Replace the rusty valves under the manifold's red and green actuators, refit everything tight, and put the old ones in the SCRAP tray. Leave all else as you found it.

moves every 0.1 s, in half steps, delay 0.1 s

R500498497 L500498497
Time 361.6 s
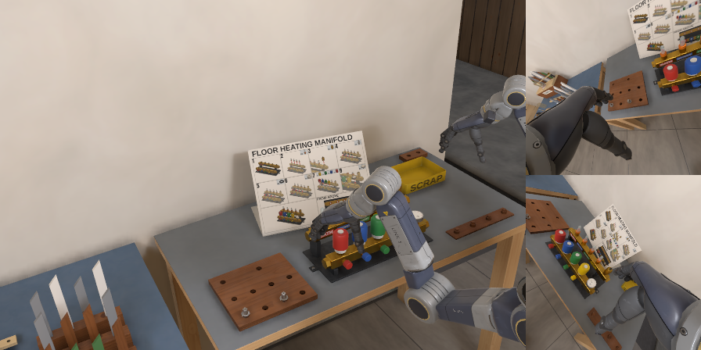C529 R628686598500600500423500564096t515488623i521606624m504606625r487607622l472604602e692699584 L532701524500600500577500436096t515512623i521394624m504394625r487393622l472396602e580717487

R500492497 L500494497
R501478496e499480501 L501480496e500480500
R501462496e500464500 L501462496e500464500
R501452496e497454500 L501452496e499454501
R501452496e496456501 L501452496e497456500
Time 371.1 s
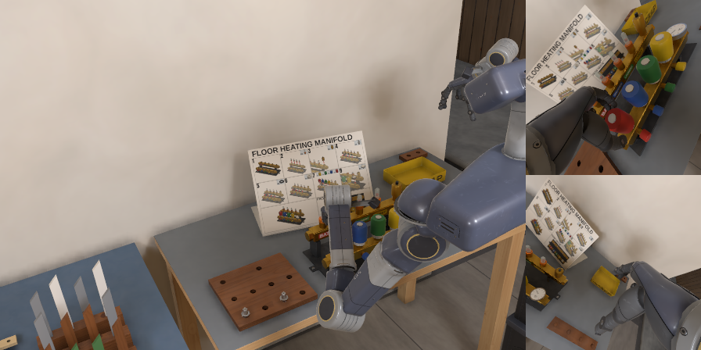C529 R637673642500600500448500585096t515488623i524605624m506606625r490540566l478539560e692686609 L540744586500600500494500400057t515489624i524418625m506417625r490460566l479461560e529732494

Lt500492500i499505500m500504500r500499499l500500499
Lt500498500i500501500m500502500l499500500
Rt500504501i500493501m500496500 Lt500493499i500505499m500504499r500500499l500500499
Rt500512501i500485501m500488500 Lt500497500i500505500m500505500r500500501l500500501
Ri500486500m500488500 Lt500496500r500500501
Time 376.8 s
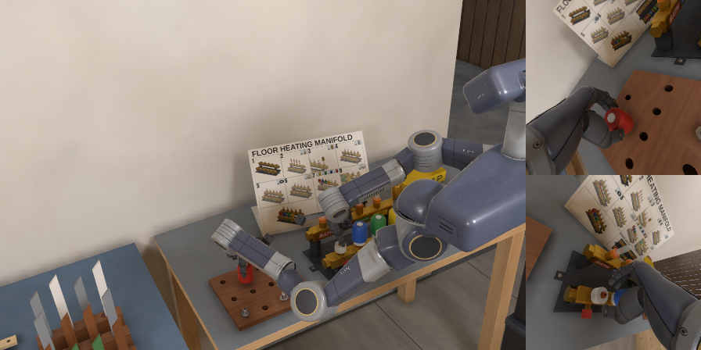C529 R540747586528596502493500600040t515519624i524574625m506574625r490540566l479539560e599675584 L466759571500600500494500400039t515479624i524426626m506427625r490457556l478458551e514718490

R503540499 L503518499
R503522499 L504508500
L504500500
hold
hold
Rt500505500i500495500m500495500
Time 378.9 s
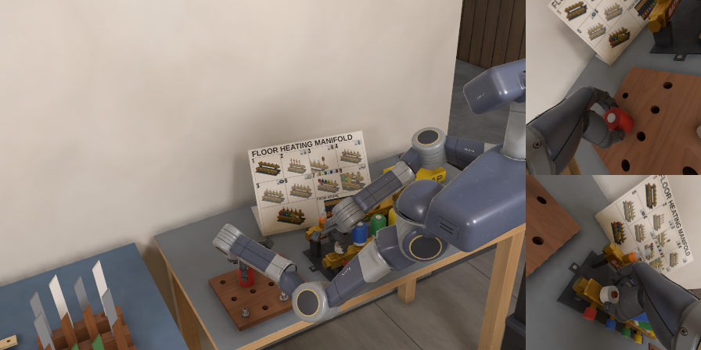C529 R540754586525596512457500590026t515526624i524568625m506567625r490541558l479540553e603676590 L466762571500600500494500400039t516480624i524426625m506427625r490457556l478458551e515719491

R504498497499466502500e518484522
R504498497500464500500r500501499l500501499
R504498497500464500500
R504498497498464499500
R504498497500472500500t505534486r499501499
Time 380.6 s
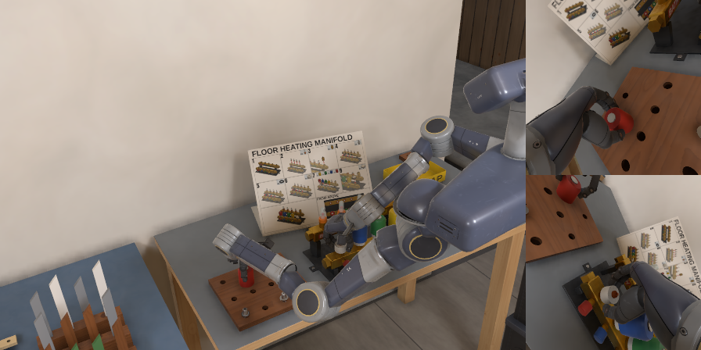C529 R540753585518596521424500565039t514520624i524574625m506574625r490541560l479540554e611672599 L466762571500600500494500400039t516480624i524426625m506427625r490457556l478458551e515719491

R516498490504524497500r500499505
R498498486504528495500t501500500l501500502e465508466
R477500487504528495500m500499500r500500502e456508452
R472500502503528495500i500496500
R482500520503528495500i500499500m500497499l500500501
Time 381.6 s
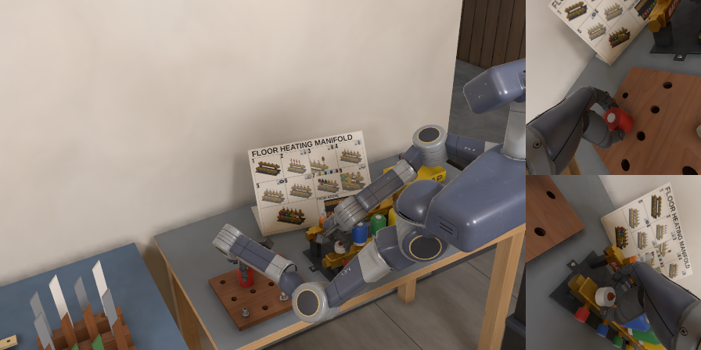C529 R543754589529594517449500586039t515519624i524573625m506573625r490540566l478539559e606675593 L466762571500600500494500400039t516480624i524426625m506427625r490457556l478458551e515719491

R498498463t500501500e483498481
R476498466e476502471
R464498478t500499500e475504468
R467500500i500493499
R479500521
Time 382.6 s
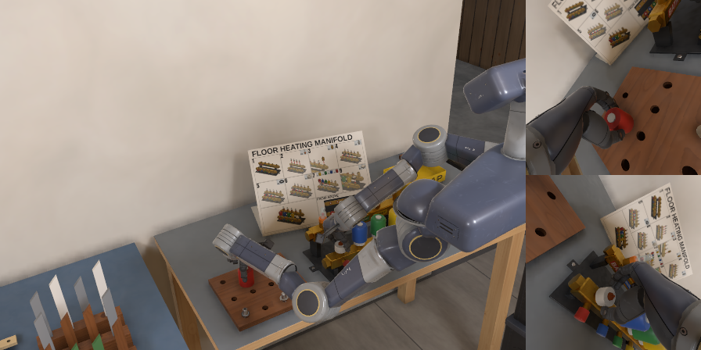C529 R542753589529594517449500586040t515518625i524573625m506573625r490540566l478539559e605675592 L466762571500600500494500400039t516480624i524426625m506427625r490457556l478458551e515719491

R498498463t500501500
R475498468
R461500479
R467500500i501493499
R480500519i500497500m501498500
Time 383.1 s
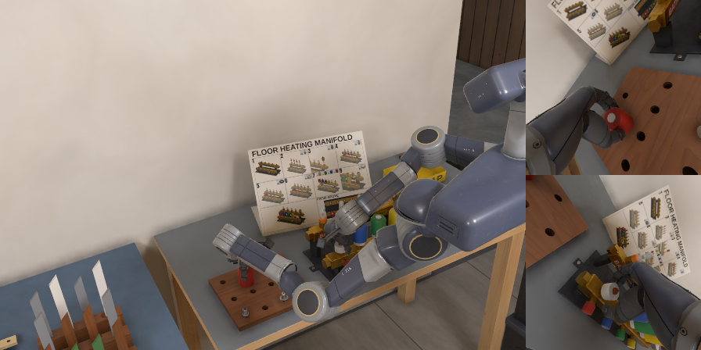C529 R540753584530594518449500586040t515521624i523575625m506575625r490540566l478539559e602675588 L466762571500600500494500400039t516480624i524426625m506427625r490457556l478458551e515719491

R505498531
R529498532i500501500
R542498520i500501500e524488529
R542498500
R522498477t499503500
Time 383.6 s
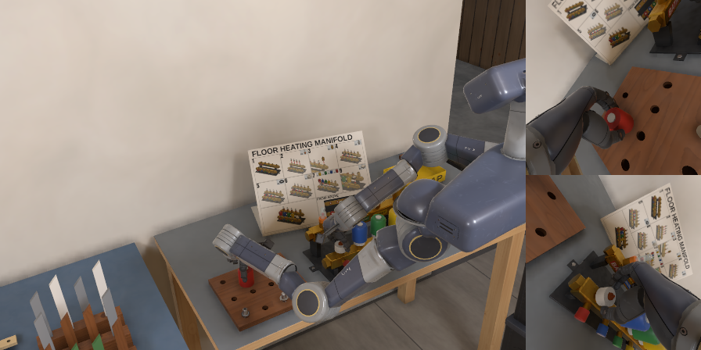C529 R543753589529594517449500586039t515519624i524573625m507573625r490540566l478539559e606674593 L466762571500600500494500400039t516480624i524426625m506427625r490457556l478458551e515718491

R500500462
R475498468
R461500479i500496500
R466500502i500493500
R479498521
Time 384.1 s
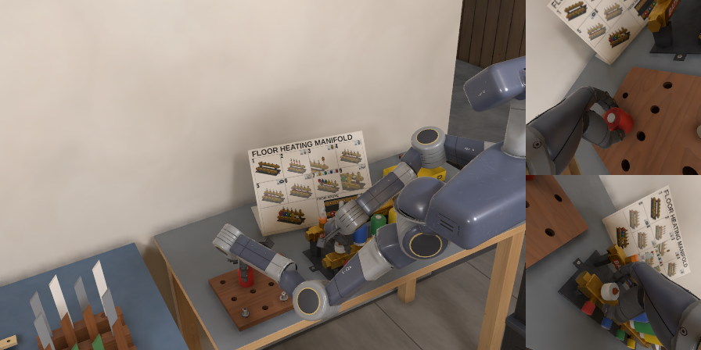C529 R540753584530594518449500586040t515521625i524575626m506576626r490540566l478539559e602676588 L466762571500600500494500400039t516480624i524426625m506427625r490457556l478458551e515718491

R507498532i500499500e512492517
R529500532i500501500e520488527
R542498520 Lt503462486m500517495
R540498499
R523500475t499504499
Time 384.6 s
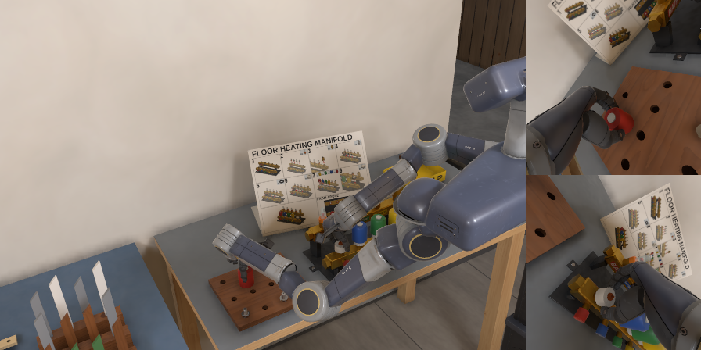C529 R542753589529594517449500586041t516518625i523573626m507573626r490540566l478539559e605674592 L466762571500600500494500400039t516480624i525426625m506427625r490457556l478458551e515718491

R499498464t500501500
R475498468
R461500479t500499500
R467500500i501494499
R478498518
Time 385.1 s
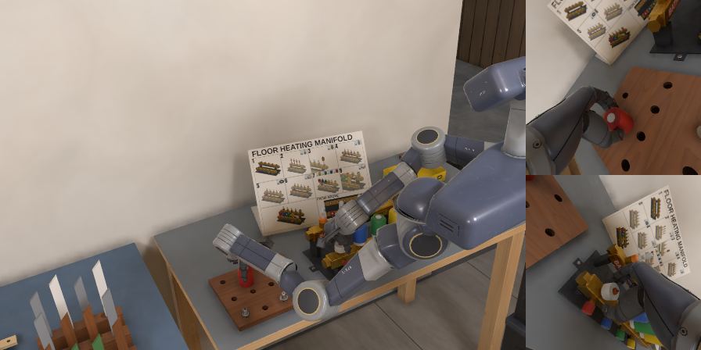C529 R540753584530594518449500586040t515521625i523575626m506576626r490540566l478539559e602676588 L466762571500600500494500400039t516480624i525426625m506427626r490457556l478458551e515719491

R491498520i500499500
Ri500501500
Rt500502500
Rt500503500
R505498504t500504500
R518500518
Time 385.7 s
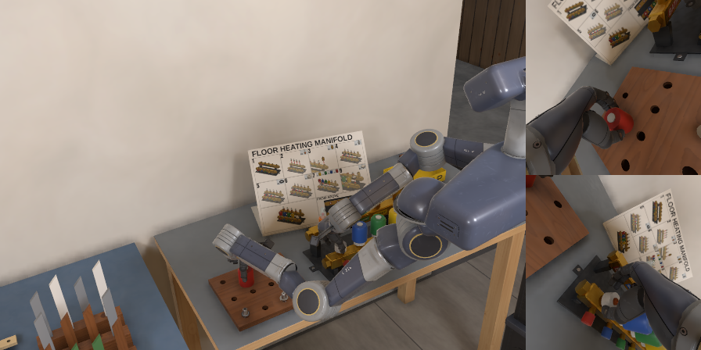C529 R536753586529594517449500586041t515518625i524573625m507573626r490540566l478539559e602676588 L466762571500600500494500400039t515479624i525426625m506426626r490457556l478458551e515719491

R534500527
R542500520t497506499
R539498501t496508499
R522498477
R500498462t500499500e481498480
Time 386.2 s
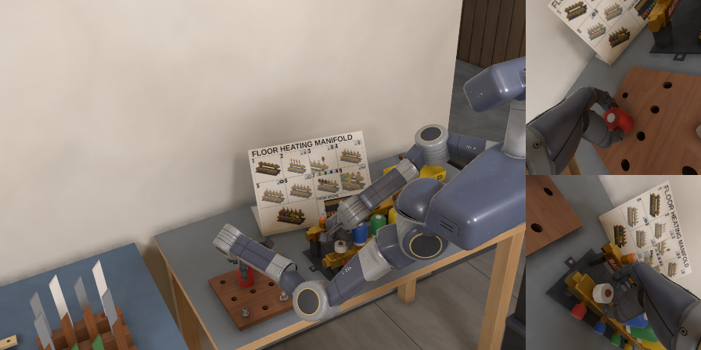C529 R544753589529594517449500586037t515522624i524574625m507573626r490540566l478539559e607676594 L466762571500600500494500400039t515480624i525426625m506427626r490457556l478458551e515719491

R476500466
R461498479i500497500
R466498502i500494500
R481500522i500497500
R506500534 Li496522494
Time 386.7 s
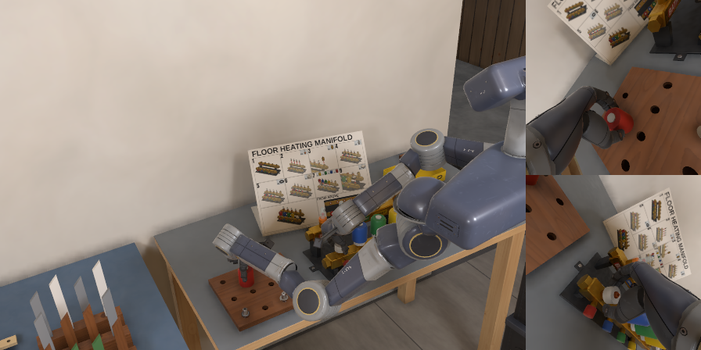C529 R538753584530594517449500586038t515521624i524573626m507574626r490540566l478539559e602676588 L466762571500600500494500400039t515479624i525426625m506426626r490457556l478458551e515718491

R528498533i500501500
R542498520e522490528
R542500500t498507500
R522500477
R498498463t500501500
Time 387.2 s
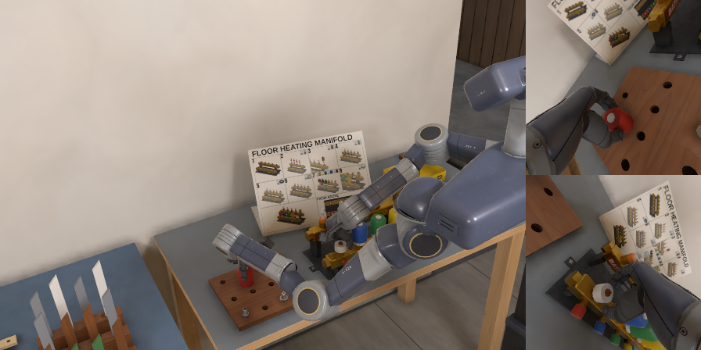C529 R544753589529594517449500586039t515520624i524573626m507573626r490540566l478539559e606675594 L466762571500600500494500400039t515480624i523426625m506427626r490457556l478458551e515718491

R475498468
R463498480t500499500
R466500502i500495499
R479500521
R506498534e512496517
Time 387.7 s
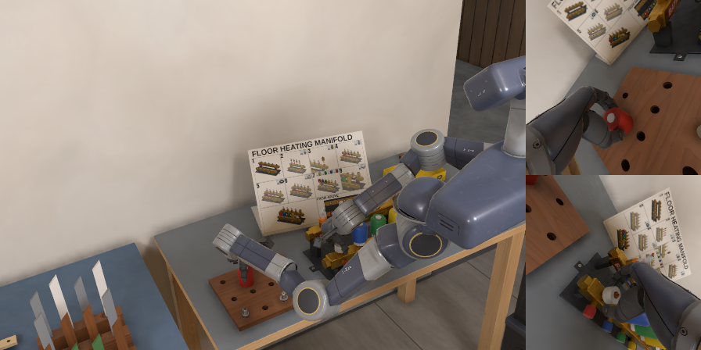C529 R537753585530594517449500586038t515521625i524573625m507574626r490540566l478539559e602677588 L466762571500600500494500400039t515480624i523426625m506427626r490457556l478458551e515718491

R530498534e523488531
R543498521t498505499i500501500
R542498500t498507499
R523500475
R498498463t500501500
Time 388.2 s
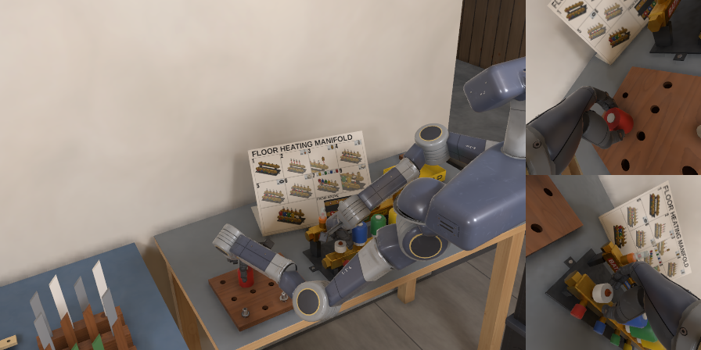C529 R544753589529594517449500586038t515520624i524573625m507573626r490540566l478539559e607675594 L466762571500600500494500400039t515480624i523426625m506427626r490457556l478458551e515719491

R475498468t500499500
R462500482i500497500
R466500502
R479498521i500497500e495498493
R506498534i500499500e509492513
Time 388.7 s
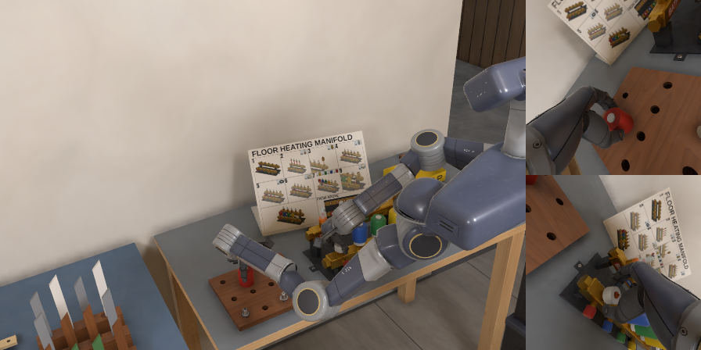C529 R538753584530594517449500586039t515520624i523573625m507574626r490540566l478539559e602677588 L466762571500600500494500400039t515480624i523426625m506426626r490457556l478458551e515719491

R528498533t500501500i501500500
R543500521t498505500i500501500
R542500500t498508500
R522498477
R499498464t500501500
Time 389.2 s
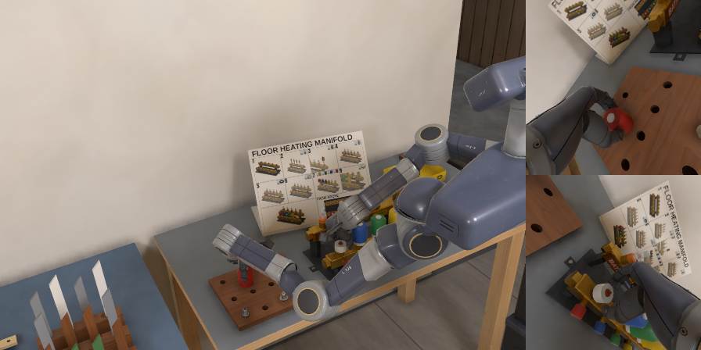C529 R544753589529594517449500586039t515520625i524573625m507573626r490540566l478539559e607675594 L466762571500600500494500400039t515480624i523426625m506427626r490457556l478458551e515718491

R477498469t500499500
R463500480
R466500502i501495500e479500474
R479500521
R506498534i500499500
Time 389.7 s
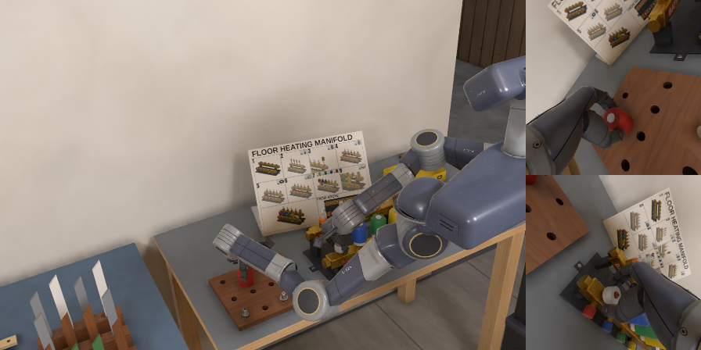C529 R538753584530594517449500586038t515521625i524574626m507574626r490540566l478539559e602676588 L466762571500600500494500400039t515480624i523426625m506426626r490457556l478458551e515718491

R531498533
R543498521i500501500
R541500502t498507499
R522500477
R498498463t500501500
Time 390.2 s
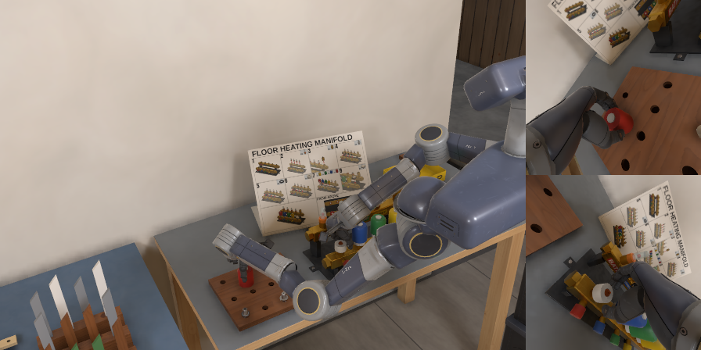C529 R544753589529594517449500586038t515521624i524573626m507573626r490540566l478539559e607676594 L466762571500600500494500400039t515480624i523426625m506427626r490457556l478458551e515718491

R476498466t500499500e473500469
R464500478
R473498487i500495499
hold
Rm500497499
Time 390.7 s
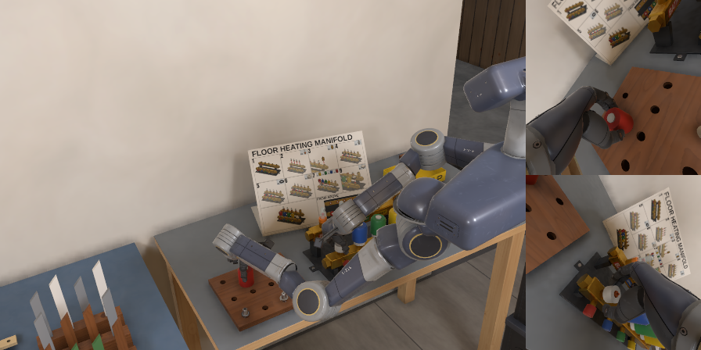C529 R539753584530594518449500586040t515520624i524574626m506576626r490540566l478539559e602676588 L466762571500600500494500400039t515480624i523426625m506427626r490457556l478458551e515719491

Rm500496499
R502500501
R497500512m499495498
R493500523
R508500530m500498499
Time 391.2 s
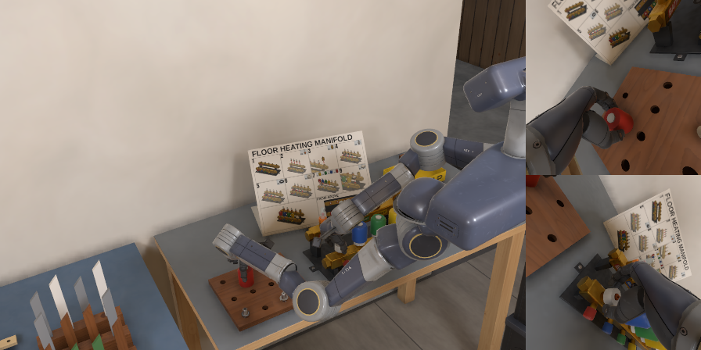C529 R538753585529594517449500586037t515520624i524573625m506572625r490540566l478539559e602676588 L466762571500600500494500400039t515480624i523426625m506426626r490457556l478458551e515719491

R528498529m500501501
R542498518m500502501
R542498500t498506500e518490522
R522498477t499503500e498494499
R498498463t500501500e484502481
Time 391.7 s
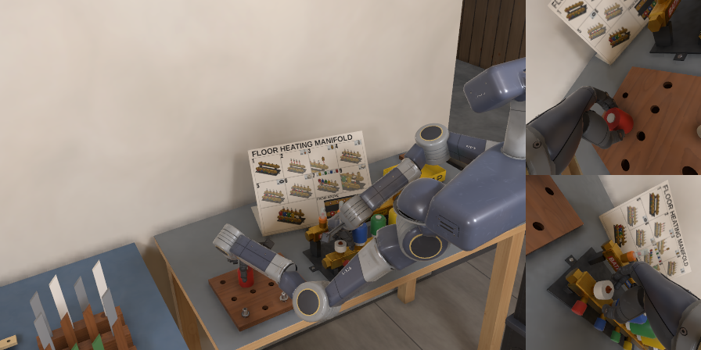C529 R545753588529594517449500586037t515521624i524573625m506573625r490540566l478539559e607675594 L466762571500600500494500400039t515480624i523426625m506427626r490457556l478458551e515719491

R475500468e476506471
R462500477e471508464
R465500499i500494500
R479500521i500496500m501498500
R506500534i500499500
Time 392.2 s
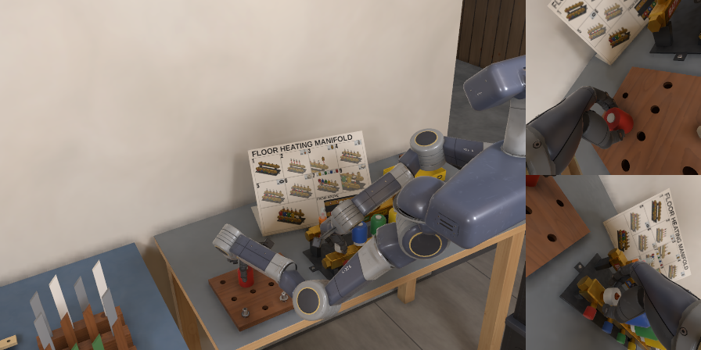C529 R537753585530594517449500586038t515521624i524573625m506574625r490540566l478539559e602676588 L466762571500600500494500400039t515480624i523426625m506426626r490457556l478458551e515718491

R529498532i500501500
R542498518i500501500
R542498500
R522498477t499503500e498494499
R499498464
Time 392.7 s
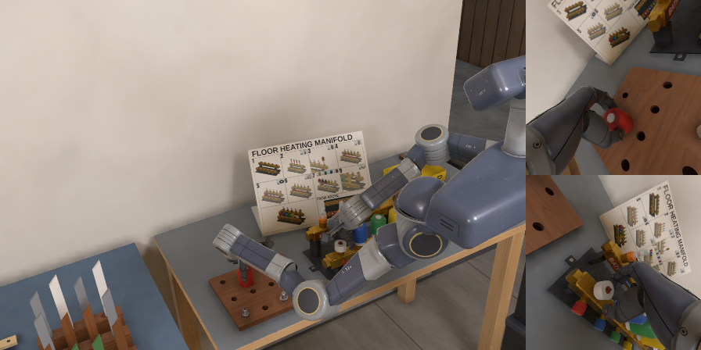C529 R545753588529594517449500586038t515520624i524573625m506573626r490540566l478539559e607676594 L466762571500600500494500400039t515480624i523426625m506427626r490457556l478458551e515718491

R477498469
R462500477
R465500499t500499500i500494499
R479500521i500496499m500498499
R506498534i500499500m500498499
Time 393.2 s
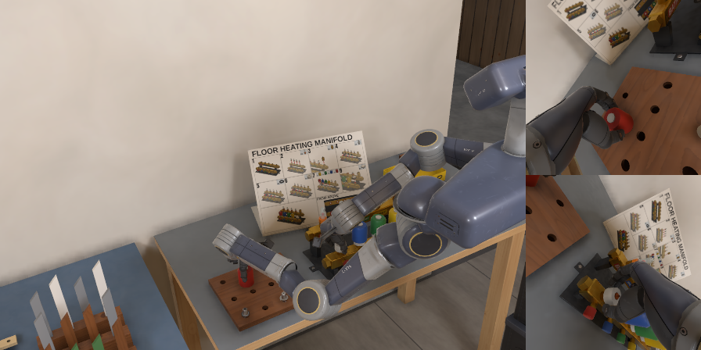C529 R537753585530594517449500586038t515521625i523573625m506574626r490540566l478539559e602676588 L466762571500600500494500400039t515480624i523426625m506426626r490457556l478458551e515718491

R529498532e525490532
R542498518t498504499i500501500e525488532
R542498500t497506499e518494522
R523498475e500498500
R498500462t500501500
